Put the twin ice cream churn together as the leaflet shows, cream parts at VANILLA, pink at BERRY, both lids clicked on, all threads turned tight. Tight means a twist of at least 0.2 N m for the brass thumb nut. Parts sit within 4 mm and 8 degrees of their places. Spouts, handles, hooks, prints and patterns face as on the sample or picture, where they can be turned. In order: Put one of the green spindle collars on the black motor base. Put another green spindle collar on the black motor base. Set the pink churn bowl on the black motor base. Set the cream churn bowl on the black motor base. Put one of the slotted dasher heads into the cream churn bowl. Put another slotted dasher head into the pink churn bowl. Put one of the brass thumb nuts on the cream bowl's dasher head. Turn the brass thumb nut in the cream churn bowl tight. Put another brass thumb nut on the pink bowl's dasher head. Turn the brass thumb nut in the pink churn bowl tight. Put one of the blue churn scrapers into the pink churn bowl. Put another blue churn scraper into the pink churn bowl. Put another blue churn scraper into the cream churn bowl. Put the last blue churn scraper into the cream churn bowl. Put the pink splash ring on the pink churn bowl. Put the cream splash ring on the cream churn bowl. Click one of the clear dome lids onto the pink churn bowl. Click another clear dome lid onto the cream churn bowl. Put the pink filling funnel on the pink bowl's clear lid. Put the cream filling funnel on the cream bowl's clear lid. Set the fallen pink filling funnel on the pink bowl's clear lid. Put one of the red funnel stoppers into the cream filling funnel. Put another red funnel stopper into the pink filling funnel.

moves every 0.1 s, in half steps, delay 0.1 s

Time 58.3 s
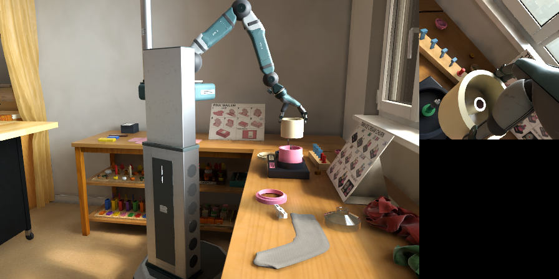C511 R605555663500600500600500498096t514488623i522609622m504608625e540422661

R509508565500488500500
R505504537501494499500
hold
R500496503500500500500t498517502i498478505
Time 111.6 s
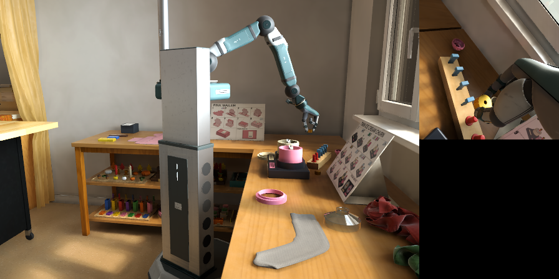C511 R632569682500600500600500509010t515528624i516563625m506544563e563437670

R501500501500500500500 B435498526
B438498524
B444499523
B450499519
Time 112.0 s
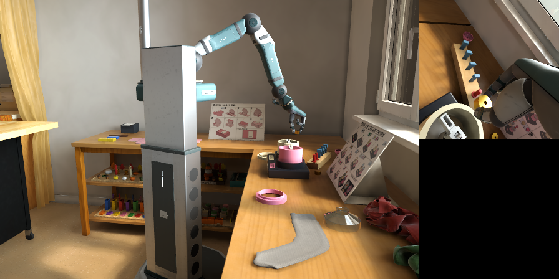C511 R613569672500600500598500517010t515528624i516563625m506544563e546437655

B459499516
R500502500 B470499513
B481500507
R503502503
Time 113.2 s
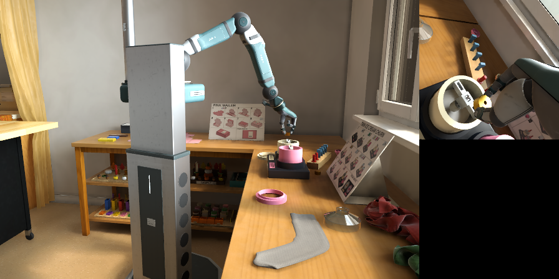C511 R604571669499600501597501523010t515528624i516563625m506544563e538440649

R509504517
hold
hold
hold
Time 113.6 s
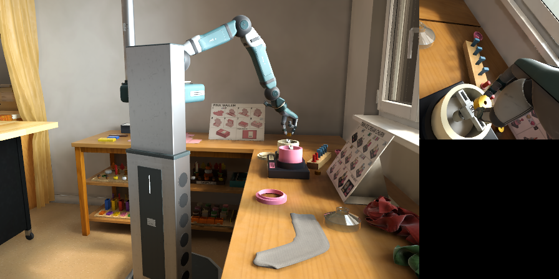C511 R605571672499600502597500523010t515528624i516563625m506544563e538441650

R500506500499496499500
R499514501497494494500
R499520501497494494500
R499522501
R501520501499498499500
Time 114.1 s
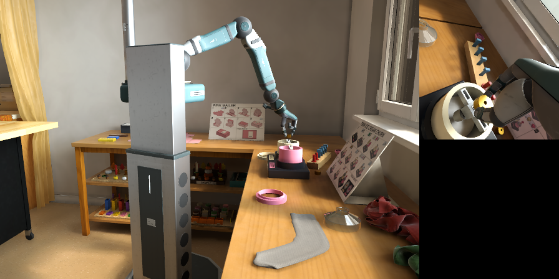C511 R605575672502600500596498527010t515528624i516563625m506544563e540444650

R500518500
R500510500
hold
hold
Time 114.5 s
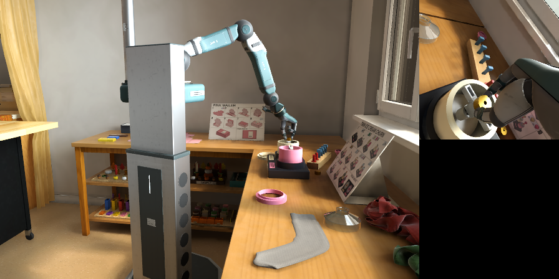C511 R605577672502600500596498528010t516528624i516563625m506544563e541446651

Rt500510497i501491497m500501499
Rt500504499i500497499m500501500
Rt500499500i500501500m500499500
Rt500497500i500503500m500499501
Rt500495500i500505500
Rt500486500i500516500m500501504
Rt500488500i500514500m500500506
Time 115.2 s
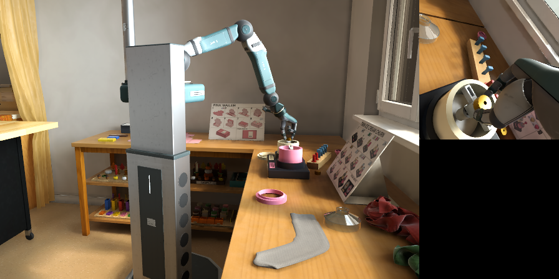C511 R605578672502600500596498528017t515524624i515567625m506544564e541446650

Rt500492500m500499507
Rt500498500i500503500m500499507
hold
R499500499
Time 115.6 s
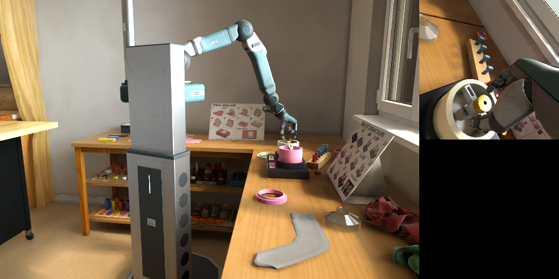C511 R605578672502600500596498528032t515514624i515579625m506543572e541446650

R490502496500502503500
R483504495502504504500m500500501
R478504494
R480504493
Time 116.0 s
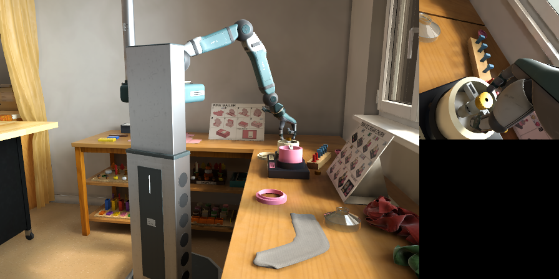C511 R603578671500600500597500526032t515514625i515579625m506543574e540445650

R488502484500502500500
R493502475499504501500
R489500474499504501500i500496500
R480500477500504500500i500495500
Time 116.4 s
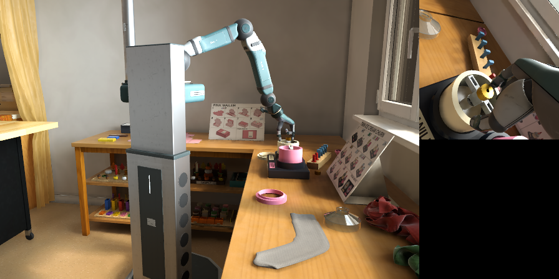C511 R601579668500600500597500524034t515514625i515583625m506543574e540444648

R474500490500502500500i500496500
R473500503500498500500i500496500
R478500515500496500500
R481500524500494500500
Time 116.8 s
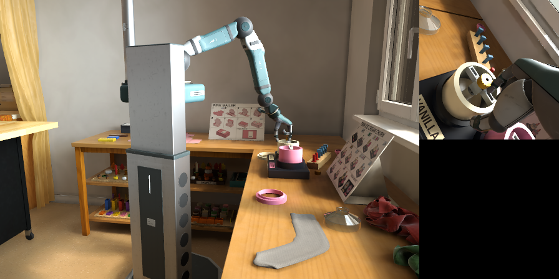C511 R596579666500600500597500524032t515514625i514579625m506543574e540443648

R490500532500492500500i502499500
R502502537499492501500
R513502533i502505501
R521502524500496500500i501507501
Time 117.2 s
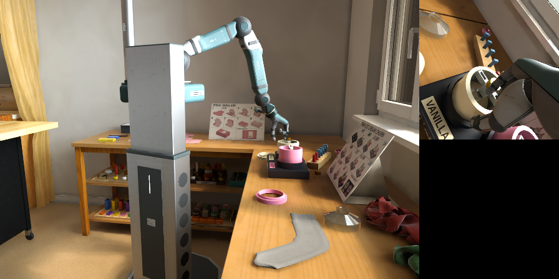C511 R594579671500600500596500528029t515514625i515572625m506543574e539443652

R527500511i500509501
R530500500500502500500i500508500
R526500486500506500500i499507500
R523500475500506500500i498506500
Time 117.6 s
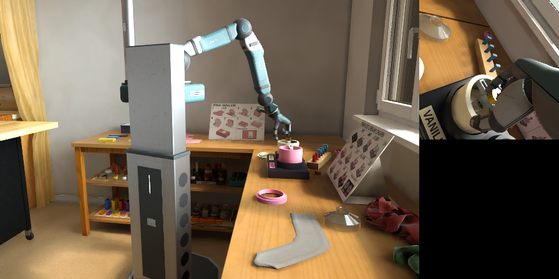C511 R599579673500600500596500528032t515514625i517579626m506543574e540445652

R513500468500506500500
R501500466500506500500i498499500
R490498472500506500500i499497500
R482498481i500496500
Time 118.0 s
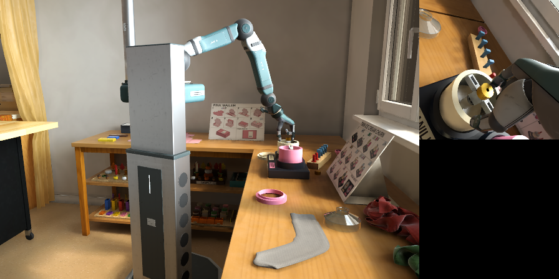C511 R600579667500600500597500524034t515514625i515584626m506543574e540444648

R477500493
R475500501500498500500i501497500
R477500514500496500500i501497500
R480500525500494500500i502495500
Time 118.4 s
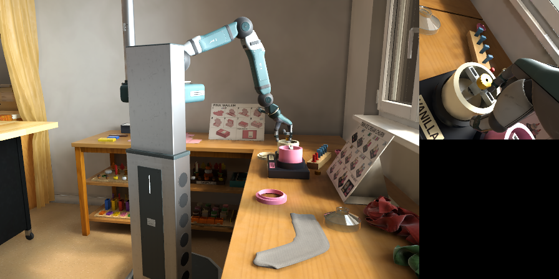C511 R596579666500600500597500523034t515514625i514582626m506543574e540443648

R488500535500492500500i503496500
R501502541500492500500
R513502536499492501500i502504500
R523502526i501508500
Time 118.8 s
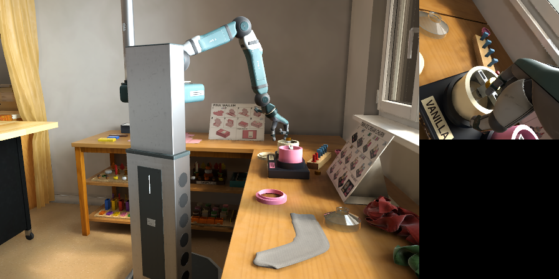C511 R594578671500600500596500527029t515514625i516572625m506543574e539443652

R526500513500498500500i500509500
R528500499500502500500i499509500
R526500486500504500500i499507500
R521500476500506500500
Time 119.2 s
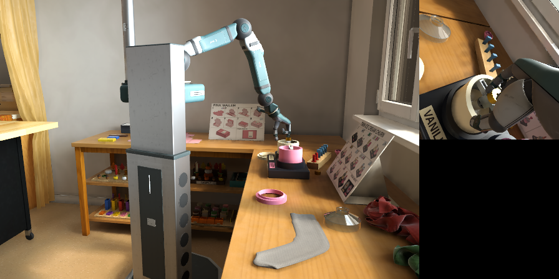C511 R599579673500600500596500528032t515514625i517579625m506543574e540445652

R513500468500506500500i498502500
R501500466500506500500
R490500472501506499500i498498501
R483500480i499497501
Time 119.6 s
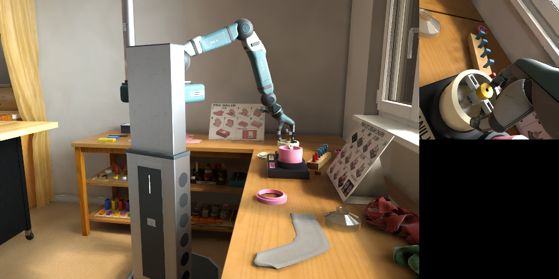C511 R600579667500600500597500524034t515514625i515584625m506543574e540444648

R477500493500500500500i500496500
R473500503
R477500514500496500500
R481500524500494500500i502497500
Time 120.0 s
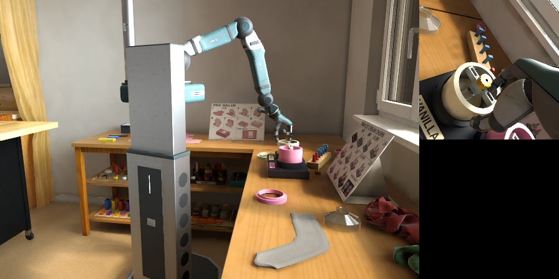C511 R596579666500600500597500523034t515514625i513582625m506543574e540443648

R489500533500492500500i503497500
R501500541499492501500
R513502539499492501500i502505501
R521502527i501508501
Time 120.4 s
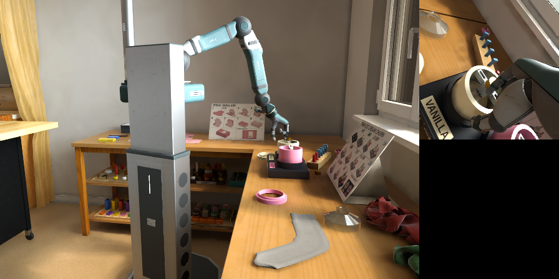C511 R594578671500600500596500527029t515514625i516572624m506543574e539443652

R526502513i500509501
R530500500500502500500i500509501
R526500486500504500500i499507501
R521500476500506500500i498506500
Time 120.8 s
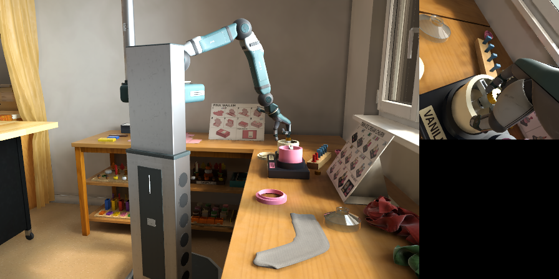C511 R599579673500600500596500528032t515514625i517580626m506543574e540445652

R513500468500506500500
R501498469500506500500i499499499
R489498474500506500500i499497500
R482500481i500496500
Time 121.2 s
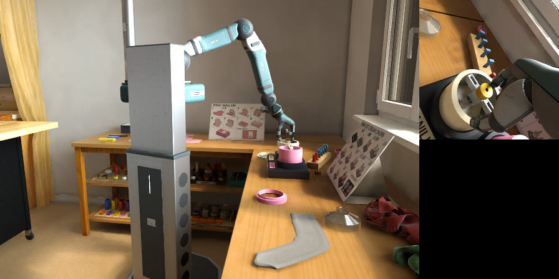C511 R600579667500600500597500524034t515514625i515584625m506543574e540444648

R475502491500500500500i500496500
R475500501
R477500514500496500500i501497500
R480500525500494500500i501496500
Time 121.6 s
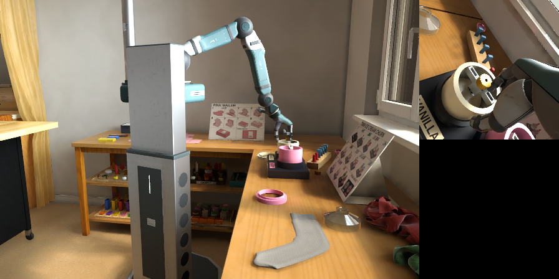C511 R596579666500600500597500523034t515514625i514582625m506543574e540443648

R488500535500492500500i503496500
R499500540500492500500
R513502536500492500500i502504501
R523502526i501507501
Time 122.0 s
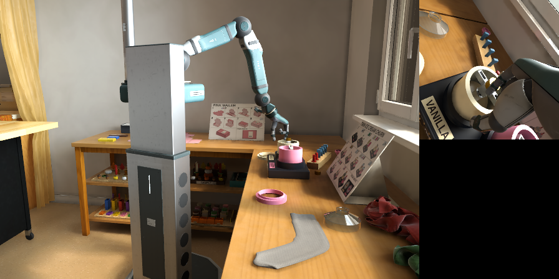C511 R594578671500600500596500527029t515514625i516572625m506543574e539443652

R526500513500498500500i500509501
R530500500500502500500i500509500
R526500486500504500500i499507500
R521500476500506500500i498506500
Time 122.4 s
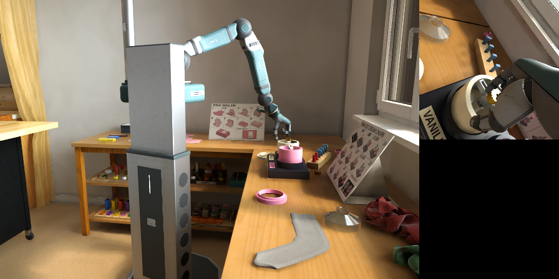C511 R599579673500600500596500528032t515514625i517579626m506543574e540445651

R511500467500506500500
R501500466500506500500i498499500
R492500474500504500500i499497499
R484500482500504500500i500496500
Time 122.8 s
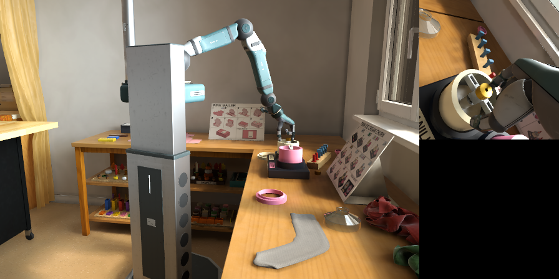C511 R600579667500600500597500524034t515514625i515584626m506543574e540445648

R487500491i500497500
Ri501497500
Ri500498500
R500500500i500499500
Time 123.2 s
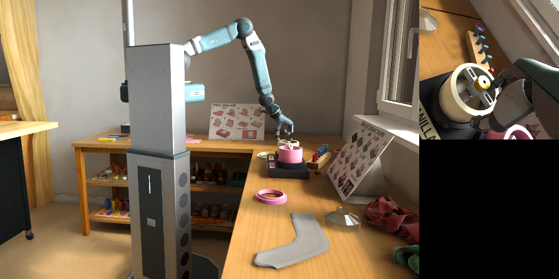C511 R598579665500600500597500523032t515514625i515579625m506543574e540444648

R501500499t500505500i500495500
R510500492i500495500
R521500492500502500500i500495500
R529500507500500500500t500504500i500495500
R531498525500496500500t500504500
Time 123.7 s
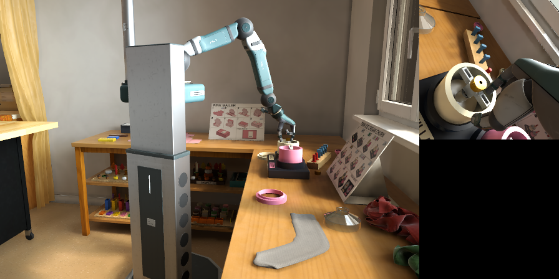C511 R602579665500600500597500522025t515519625i515574625m506543574e541445647

R522498536500494500500t500503500i500497500
R509498535500494500500t500507499i501492499m500500498
R501500523t500502499i500497499m500501500
Rt499500500i500501500
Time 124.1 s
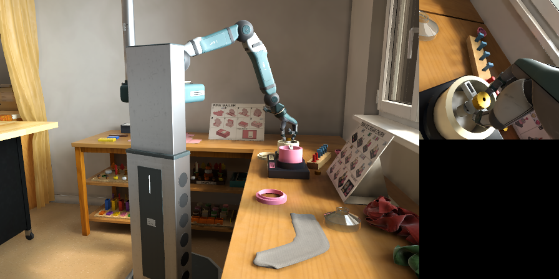C511 R605578671500600500597500526016t516524624i516567625m506543573e541447650

Rm500500501
hold
Rt500505500i500496500
hold
Rt500505500
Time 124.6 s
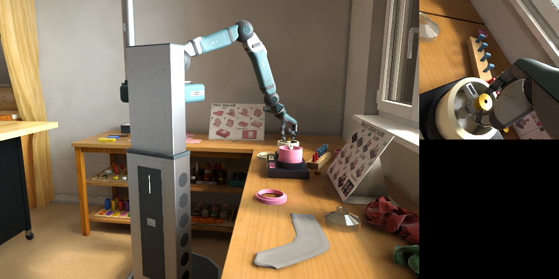C511 R605579672500600500597500526017t515525624i515569625m506543574e541447650

Rt500504500i500496500
Rt500504500i500496500
Rt500504500i500498500
Rt500504499i500496499
Rt501508498i501492498m500500497
Rt501512496i501487496
Ri502488496m500500497
Rt501513496i502487496m500500497
